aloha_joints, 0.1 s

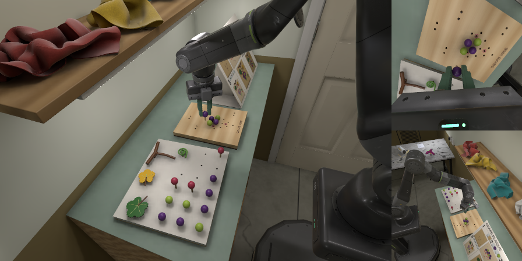R joints 10 40 79 1 62 47, 571 -153 114, 0 1 -100, -84 -54 -1, 19. Torso joints 472. Base. Camera 356 394 583, 31 -66 -69, -93 -37 -6
[0.172, 0.693, 1.376, 0.011, 1.074, 0.828, 0.18, 0.472, 0.000, 0.000, 0.000]

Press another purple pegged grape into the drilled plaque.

[0.263, 0.721, 1.329, 0.001, 1.086, 0.751, 0.00, 0.472, 0.000, 0.000, 0.000]
